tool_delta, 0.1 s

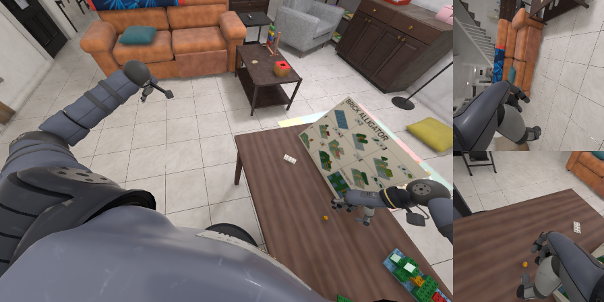R 442 601 95, -4 91 -42, -76 25 61, 27, tips 16 18 106, 16 76 107, 6 44 74, -10 40 67, -21 39 60. L -350 429 567, -57 82 11, -19 0 -98, 34, tips 15 -13 124, 15 -80 125, 6 -44 74, -10 -40 66, -21 -39 59. Base. Camera 731, 0 84 54, 100 0 0

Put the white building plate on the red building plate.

R492535490494499518501t500499501i500500501m500500501r500500500l500499499 L500500500t500500500i500500500m500500500r500500500l499500500
